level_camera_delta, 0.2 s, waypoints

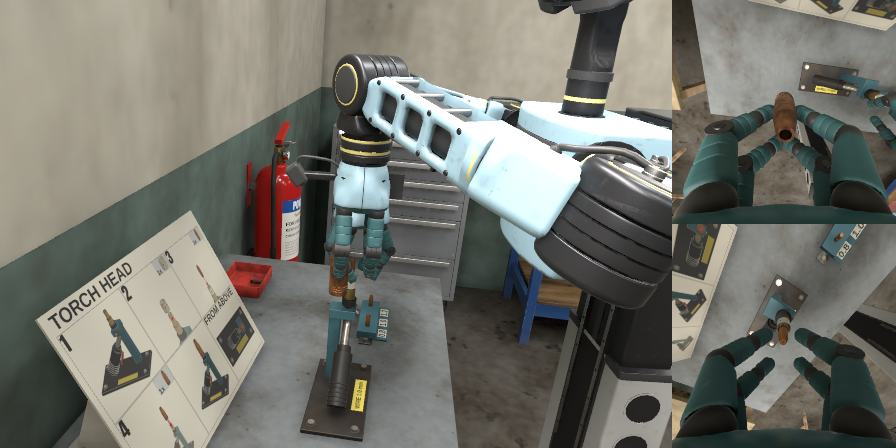R 60 369 813, 0 100 0, 91 0 41, 22, tips 19 -19 132, 19 19 131, -19 19 131, -19 -19 131. L 42 277 621, -1 100 0, 1 0 100, 16, tips 18 17 130, 19 -15 130, -19 -5 130, -19 5 130. Base. Camera 602, 2 34 94, 100 -7 0

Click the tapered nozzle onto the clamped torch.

R509500507499428501499i500500500m500500500r500500500 L500500500500500500485t500472485i500543466m500540463r500460463 B500500500
